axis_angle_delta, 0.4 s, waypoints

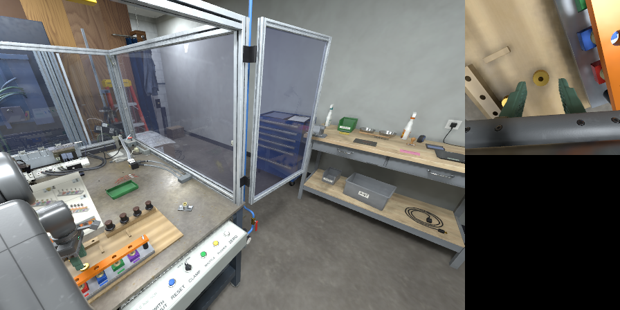R 610 -4 66, -1 -1 -100, -95 33 0, 46. Base. Camera -105 -68 707, 61 -67 -42, -74 -67 0

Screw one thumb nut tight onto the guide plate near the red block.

position: 0.3 0.0 -3.8; rotation: 0.45 -0.59 -0.67 0.9; gripper: 4.4
base: 0.0 0.0 0.0
